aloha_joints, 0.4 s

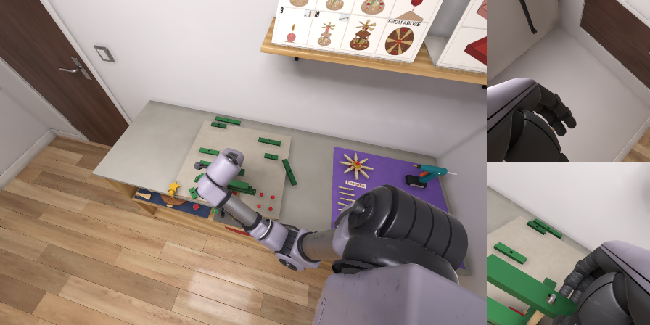R joints 7 -2 114 -37 -99 63, 442 -358 253, 13 2 -99, 28 -96 2, 20, tips 15 30 124, 22 65 125, 5 65 125, -12 43 55, -28 40 50. L joints -14 9 135 0 -40 0, 478 295 345, 69 8 -72, -73 12 -67, 42, tips 15 -18 124, 23 -76 125, 5 -75 125, -13 -76 122, -34 -76 109. Torso joints 645. Base. Head -60 58. Camera 194 -60 894, 27 -46 -84, -87 -50 0
[-0.248, 0.150, 2.351, -0.002, -0.704, 0.003, 0.44, 0.015, -0.018, 0.124, 0.023, -0.076, 0.125, 0.005, -0.075, 0.125, -0.013, -0.076, 0.122, -0.034, -0.076, 0.109, 0.119, -0.036, 1.988, -0.645, -1.726, 1.103, 0.21, 0.015, 0.030, 0.124, 0.022, 0.065, 0.125, 0.005, 0.065, 0.125, -0.012, 0.043, 0.055, -0.028, 0.040, 0.050, 0.645, 0.000, 0.000, 0.000, -1.051, 1.006]

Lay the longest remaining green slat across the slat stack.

[-0.248, 0.150, 2.351, -0.002, -0.704, 0.003, 0.44, 0.015, -0.018, 0.124, 0.023, -0.075, 0.125, 0.005, -0.075, 0.125, -0.014, -0.076, 0.122, -0.034, -0.076, 0.109, 0.092, -0.036, 1.962, -0.641, -1.682, 1.135, 0.06, 0.018, 0.059, 0.113, 0.021, 0.050, 0.120, 0.005, 0.051, 0.119, -0.012, 0.042, 0.056, -0.027, 0.040, 0.050, 0.645, 0.000, 0.000, 0.000, -1.051, 1.006]
